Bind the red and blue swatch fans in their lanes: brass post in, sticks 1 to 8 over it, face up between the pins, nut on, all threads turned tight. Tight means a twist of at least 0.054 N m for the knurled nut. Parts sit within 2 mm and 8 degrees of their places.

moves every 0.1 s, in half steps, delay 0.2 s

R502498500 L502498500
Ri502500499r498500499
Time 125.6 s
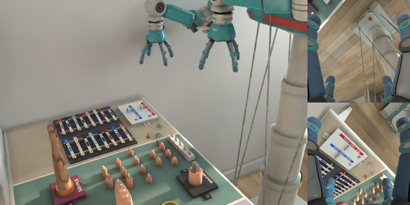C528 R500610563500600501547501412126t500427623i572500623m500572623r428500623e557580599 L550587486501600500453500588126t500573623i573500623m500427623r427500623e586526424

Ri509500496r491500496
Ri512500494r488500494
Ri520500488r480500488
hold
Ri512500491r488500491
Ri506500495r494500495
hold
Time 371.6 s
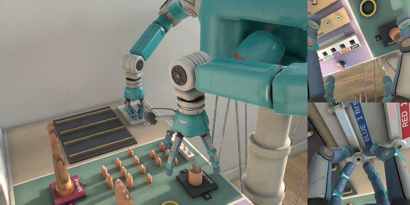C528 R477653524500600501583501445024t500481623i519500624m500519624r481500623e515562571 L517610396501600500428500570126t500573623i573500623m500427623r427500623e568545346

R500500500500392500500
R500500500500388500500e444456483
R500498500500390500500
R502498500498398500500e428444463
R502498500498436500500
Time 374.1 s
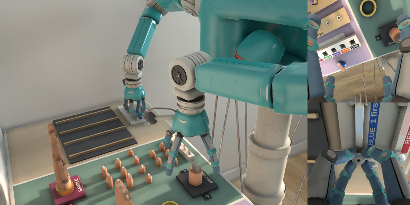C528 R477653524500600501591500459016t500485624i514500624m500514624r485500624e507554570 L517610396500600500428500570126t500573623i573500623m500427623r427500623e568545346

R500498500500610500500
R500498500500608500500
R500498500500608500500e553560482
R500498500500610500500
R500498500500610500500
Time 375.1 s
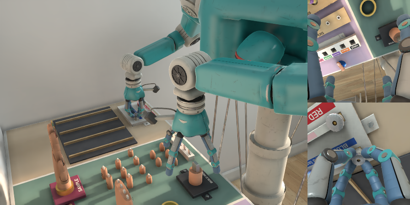C528 R477653523501600501415501448016t500485624i514500624m500514624r485500624e537588560 L517610396500600500428500570126t500573623i573500623m500427623r427500623e568545346

R500498500500610500500
R500498500500610500500t500504498i495499498r506499497
R500498500500608500500
R500498500500610500500
R500498500500610500500
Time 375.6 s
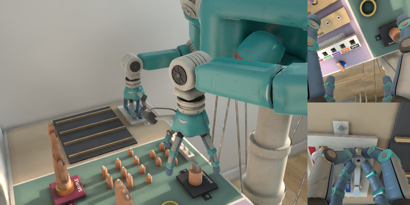C528 R476653523501600500407501537016t500485623i514500624m500514624r485500624e544599548 L517610396500600500428500570126t500573623i573500623m500427623r427500623e568545346

R500496500500610500500e511536433
R500496500500610500500
R500498502500602500500
R502498500500564500500i494499497r505499498
R502498500500522500500
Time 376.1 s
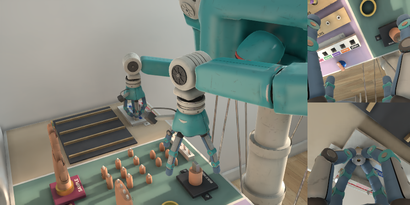C528 R476653523500600499484501599016t500485623i515500624m500514624r486500623e547610530 L517610396500600500428500570126t500573623i573500623m500427623r427500623e568545346

hold
R500498500500500500500
R500498500
Rt500503498i496499498m500496498r504499498
Rt500501499i499500499m500499499r501500499
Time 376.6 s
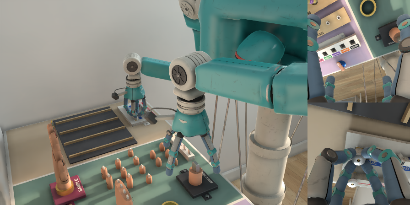C528 R476653523500600499513501599016t500485623i515500624m500514624r485500623e547612524 L517610396500600500428500570126t500573623i573500623m500427623r427500623e568545346

Rt500499500i501500500m500501500r499500500
Rt500498500i502500500m500502500r498500500
Rt500496500i503500500m500503500r497500500
Rt500496500i504500500m500504500r496500500
Rt500498500r497500500
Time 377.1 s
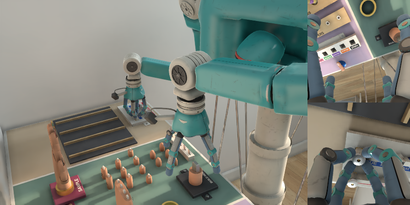C528 R476653523500600499513501599019t500484623i516500624m500516624r484500623e547612524 L517610396500600500428500570126t500573623i573500623m500427623r427500623e568545346

Ri502500500m500502500
R500498500500492500500
R500496500500454500500
R500494500500414500500
R502494502500394500500
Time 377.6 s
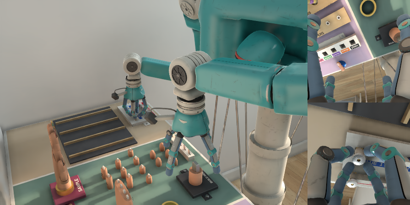C528 R476653523500600499511500599025t500481623i520500624m500519624r481500623e547612524 L517610396500600500428500570126t500573623i573500623m500427623r427500623e568545346

R502496502500390500500
R500498500500390500500
R500498500500390502500
R500498500498392502500
R502496500498392500500
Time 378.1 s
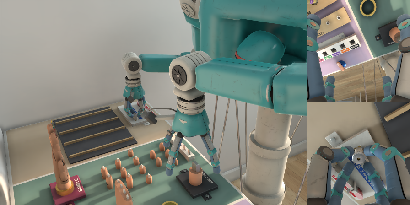C528 R476653523501600500427501568025t500481623i520500624m500519624r481500623e545603542 L517610396500600500428500570126t500573623i573500623m500427623r427500623e568545346

R500498500500392500500
R500498500500390500500
R500498500500390500500
R500498500500392500500
R502498500500392502500
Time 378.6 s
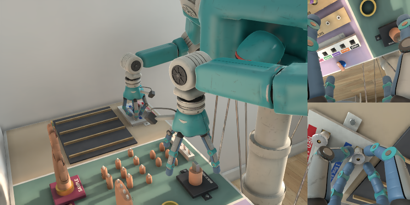C528 R476653523502600500404502473025t500481623i520500624m500519624r481500623e538589559 L517610396500600500428500570126t500573623i573500623m500427623r427500623e568545346

R502498500500390502500
R500496500500390500500
R500496502500390500500
R500498500498392500500
R502498500500392500500e453450511
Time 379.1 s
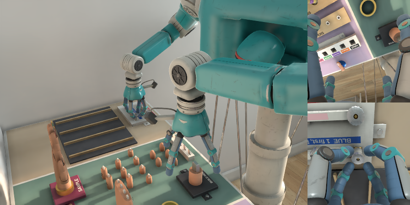C528 R477653523501600501474502404025t500481623i520500624m500519624r481500623e526573569 L517610396500600500428500570126t500573623i573500623m500427623r427500623e568545346

R502498500500390500500
R500498500500392500500
R500498500500392500500
R500498500500390500500e447452491
R502498500500390500500
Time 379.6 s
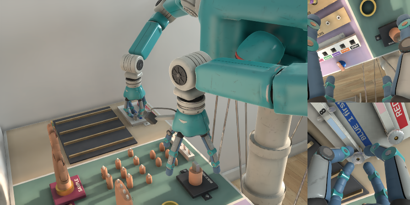C528 R477653524501600501568501427025t500481623i520500624m500519624r481500623e511558571 L517610396500600500428500570126t500573623i573500623m500427623r427500623e568545346

R502498500498390502500
R500500500498392502500e447456479
R500500502500392500500
R500498502500392500500e453466472
R500498500500398500500
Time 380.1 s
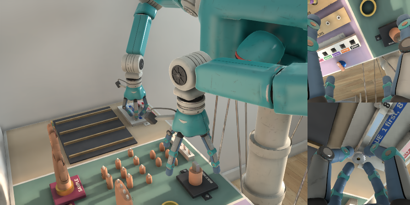C528 R477653524500600500598500521025t500481623i520500624m500519624r481500623e496545567 L517610396500600500428500570126t500573623i573500623m500427623r427500623e568545346

R502498500500436500500
hold
R502498502500496500500
hold
R500498500
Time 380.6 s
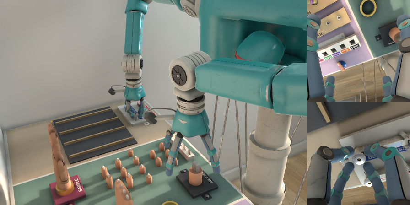C528 R477653524500600501562499579025t500481623i520500624m500519624r481500623e487539562 L517610396500600500428500570126t500573623i573500623m500427623r427500623e568545346

Rt500504500i495500500m500495500r505500500
Rt500505500i494500500m500494500r506500500
Rt500505500i494500500
Rt500505500i493500499m500494499r506500499
Rt500501500i497500499m500497499r502500499
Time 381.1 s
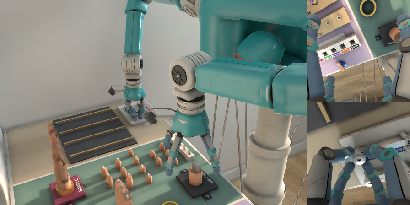C528 R477653524500600501562499579020t500484623i517500624m500517624r483500624e487539562 L517610396501600500428500570126t500573623i573500623m500427623r427500623e568545346

Rt500504498i493500497m500493497r506500497
R502498500500508500500i493500496
R502498500500546500500e520514514
R500498500500586500500
R500498500500606500500e549540528
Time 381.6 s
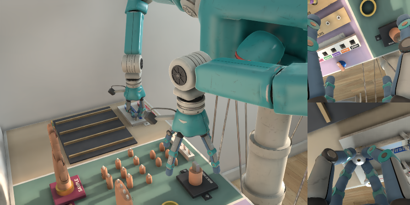C528 R477653524500600501563499577016t500485624i515500624m500515624r486500623e488539562 L517610396501600500428500570126t500573623i573500623m500427623r427500623e568545346

R500498500500608500500
R500498500500610500500
R500498500500608500500e557548520
R500498500500608500500
R500498500500610500500
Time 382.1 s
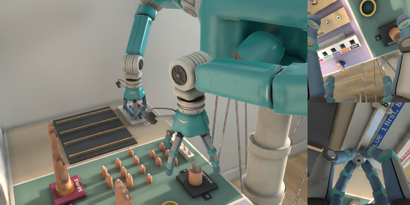C528 R477653524500600501600500496016t500485623i515500624m500515624r486500623e500548569 L517610396500600500428500570126t500573623i573500623m500427623r427500623e568545346

R500498500500610500500e558556506
R500498500500610500500
R500498500500610500500
R500498500500610500500
R500498500500610500500e552558484
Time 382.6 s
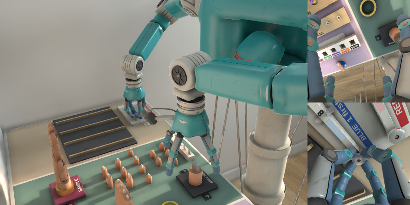C528 R477653524501600501539501408016t500485623i515500624m500515624r486500623e518565571 L517610396501600500428500570126t500573623i573500623m500427623r427500623e568545346

R500498500500608498500
R500498500500610498500
R500498500500608500500e549558469
R500498500500610500500
R502496500500610500500
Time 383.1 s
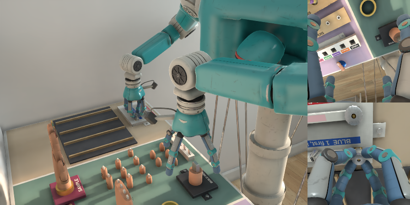C528 R476653523502600501450502413016t500485623i515500624m500515624r486500623e529577567 L517610396500600500428500570126t500573623i573500623m500427623r427500623e568545346

R500498500500610500500
R500498500500610500500
R500498500500608500500
R500498500500608500500
R500496500500608500500
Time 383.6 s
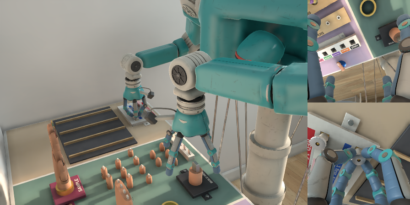C528 R476653523501600500400501498016t500485623i515500624m500515624r486500623e540593555 L517610396500600500428500570126t500573623i573500623m500427623r427500623e568545346

R500496500500610500500
R500498500500610498500
R502498500500610498500t500504498i495500498
R502498500500608500500
R500498500500600500500
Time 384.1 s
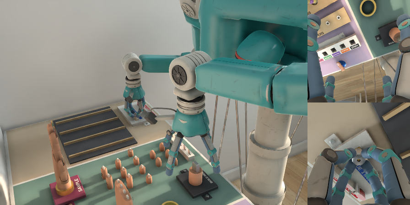C528 R476653523501600499447501585016t500485623i515500624m500515624r486500623e546605538 L517610396500600500428500570126t500573623i573500623m500427623r427500623e568545346

R500498500500564500500
hold
R500498500502502500500
hold
R500498500500500500500
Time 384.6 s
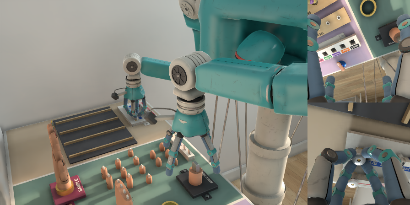C528 R476653523500600499513501599016t500485623i515500624m500515624r486500623e547612524 L517610396500600500428500570126t500573623i573500623m500427623r427500623e568545346

Rt500503498i496500498m500495497r504500498
Rt500501499i499500499m500498499r501500499
Rt500499500i501500500m500501500r499500500
Rt500498500i502500500m500502500r498500500
Rt500497500i503500500m500504500r497500500
Rt500496500i504500500m500504500r496500500
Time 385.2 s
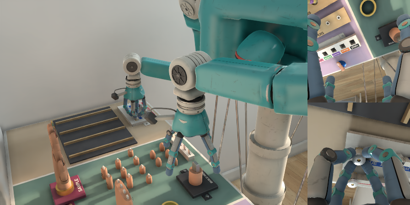C528 R476653523500600500513500599018t500484623i516500624m500516624r484500623e547612524 L517610396500600500428500570126t500573623i573500623m500427623r427500623e568545346

Rt500497500m500504500r497500500
Rt500499500i502500500m500502500
R502496500500492500500
R500496500500456500500i499500500
R500496502500416500500m500499500
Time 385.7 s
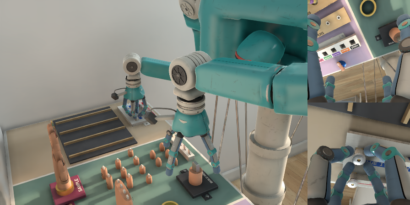C528 R476653523500600500511500599026t500481623i520500624m500520624r481500623e547612524 L517610396500600500428500570126t500573623i573500623m500427623r427500623e568545346

R502496502500396500500
R502494500500392500500i500500499
R500496500500392502500
R500498500498392502500
R502498500498394500500
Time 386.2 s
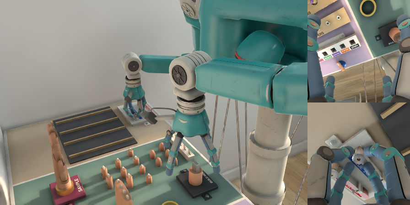C528 R476653523501600500435500576025t500481623i519500623m500519624r481500623e546605538 L517610396500600500428500570126t500573623i573500623m500427623r427500623e568545346

R500498502500392500500
R500498502500392500500
R500498500500392500500
R500496500500392502500
R500496500500392502500
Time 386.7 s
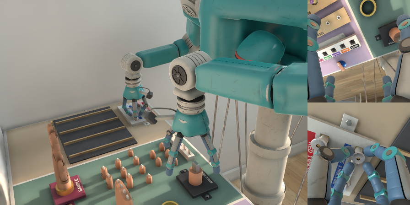C528 R476653523502600500401502486025t500481623i519500623m500519624r481500623e540592556 L517610396500600500428500570126t500573623i573500623m500427623r427500623e568545346

R502498500500392500500
R502498500500392500500
R500498500500394500500e458452524
R500498500500394500500
R500498500498394500500
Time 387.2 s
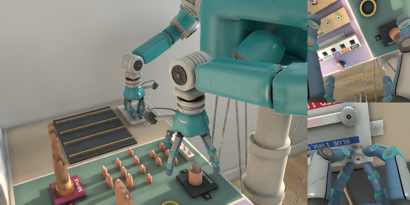C528 R477653524501600501460501408025t500481623i519500623m500519624r481500623e529577567 L517610396500600500428500570126t500573623i573500623m500427623r427500623e568545346

R500498500500392500500
R502498500500392500500
R502496500500392500500e452448505
R502496500500394500500
R500498500500392502500
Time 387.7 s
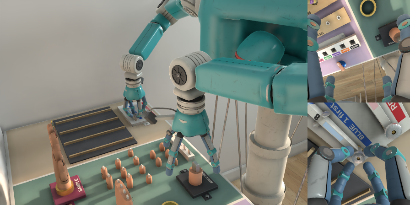C528 R477653524501600501557501418025t500481623i519500623m500519624r481500623e515562571 L517610396500600500428500570126t500573623i573500623m500427623r427500623e568545346

R500500500498392500500
R500500500500392500500e448456485
R500500500500392502500
R502500500500392500500
R502498502500392500500e450462474
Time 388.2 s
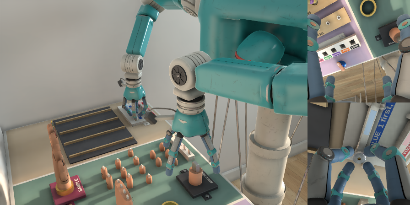C528 R477653524500600501600500504025t500481623i519500623m500519624r481500623e500549569 L517610396500600500428500570126t500573623i573500623m500427623r427500623e568545346

R500498502500400500500
R500498500500438500500
R500498500500478500500
hold
hold
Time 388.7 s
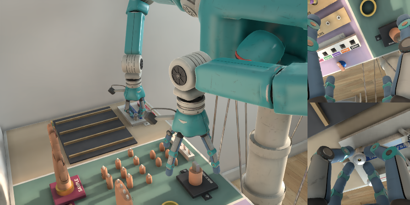C528 R476653524500600501568499574025t500481623i519500623m500519624r481500623e489540563 L517610396500600500428500570126t500573623i573500623m500427623r427500623e568545346

Rt500504500i497500500m500495499r504500500
Rt500505500i496500500m500494499r505500500
Rt500505500i496500500r505500500
Rt500505500i495500500m500495500r506500500
Rt500500499i501500500m500501500r506500500
Rt500502499i498500499m500497499r502500499
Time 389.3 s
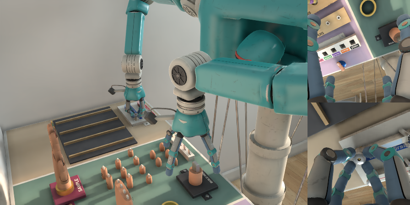C528 R476653524500600501568499574018t500485624i517500623m500515623r485500623e488540563 L517610396500600500428500570126t500573623i573500623m500427623r427500623e568545346

Rt500505497i494500497m500493496r505500496
Rt500505498r504500497
R500498502500506500500
R500498500500542500500m500494498e522516515
R502498500500582500500
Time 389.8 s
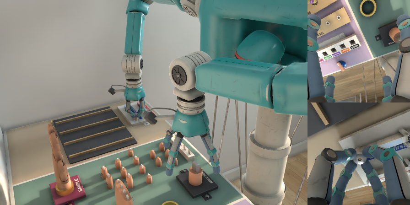C528 R477653524500600501568499574016t500486623i517500623m500515623r487500623e488540563 L517610396500600500428500570126t500573623i573500623m500427623r427500623e568545346

R502498502500600500500
R500498502500604500500e548538524
R500498500500606500500
R500498500500606500500e557548520
R502498500500602500500
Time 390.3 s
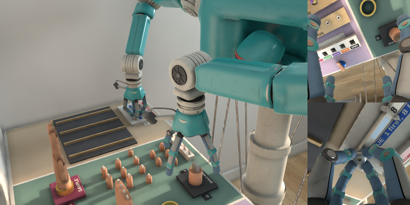C528 R477653524500600501599500513016t500486623i516500623m500515623r486500623e498547568 L517610396500600500428500570126t500573623i573500623m500427623r427500623e568545346

R502498500500602500500
R500498500500604500500e556552505
R500498500500604500500
R500498500500604500500
R500498500500606500500e553556490
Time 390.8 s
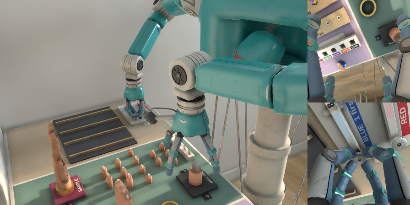C528 R477653524501600501565500424016t500486623i516500623m500515624r486500623e513560571 L517610396501600500428500570126t500573623i573500623m500427623r427500623e568545346

R500498500500604500500
R500498500500604500500m501494497
R500498500500604498500
R500498500500604498500e544556472
R500498500500604500500
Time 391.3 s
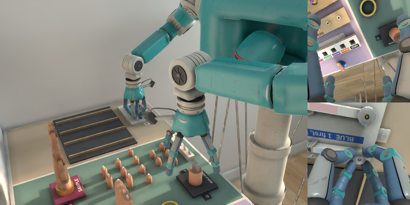C528 R476653524501600501473501404016t500486623i516500623m500515624r486500623e526574568 L517610396501600500428500570126t500573623i573500623m500427623r427500623e568545346

R502496500500606500500m501494497
R500496500500604500500m501494497
R500498500500598500500m501494497
R500498500500562500500m501494497
Rm501494498
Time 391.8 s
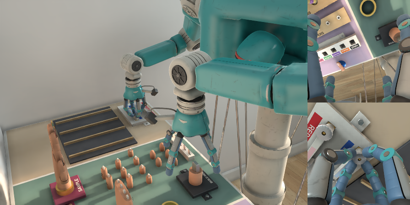C528 R476653523501600500405501468016t500486623i516500623m500515623r486500623e537588559 L517610396500600500428500570126t500573623i573500623m500427623r427500623e568545346

R500498500m501494498
R500498500500500500500m501494498r503500499
Rm502494497
R500498500500504500500i492500496m502493496r504500498
R500498500500526500500t500505498i491500496m502491496r506500497
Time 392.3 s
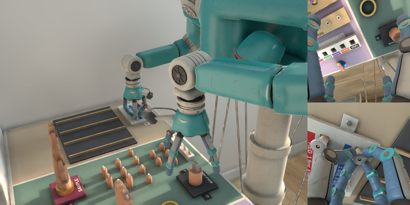C528 R476653523501600500400501496016t500486623i516500623m500515623r486500623e540592556 L517610396500600500428500570126t500573623i573500623m500427623r427500623e568545346

R500498500500552500500m502492496
R500498500500564500500m502492496
R500498500500566500500i491500496m502492497
R502498500500566500500t500506497m502492496e519534457
R502498500500566500500m502492496
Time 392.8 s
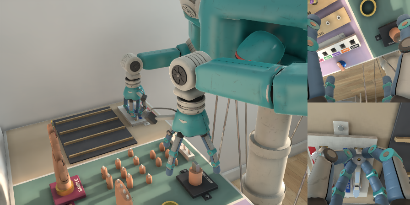C528 R476653523501600500406501533015t500485623i515500623m500514623r486500623e542597551 L517610396500600500428500570126t500573623i573500623m500427623r427500623e568545346

R502498500500566500500t500507497m502491496r507500497
R500498500500566500500t500506497m502491496
R500498502500566500500m502491496
R500498502500564500500m502491496
R500498500500564500500m502492496
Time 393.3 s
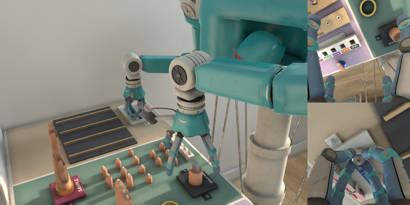C528 R476653523501600499443501582015t500485623i515500623m500514623r486500623e546605540 L517610396500600500428500570126t500573623i573500623m500427623r427500623e568545346

R500498500500562498500t500507497m501492497
R502498500500538498500m501492496
R502498500500514500500m501492496r508500496
Rm501491496
Rm501491496
